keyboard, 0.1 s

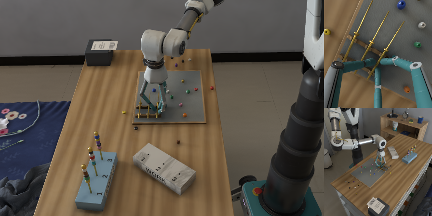R -47 901 1017, 0 100 0, 100 0 -3, 13, tips 0 -12 200, 11 7 200, -11 7 200. Base. Camera 1729, -2 66 75, 100 4 0

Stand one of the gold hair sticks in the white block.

-
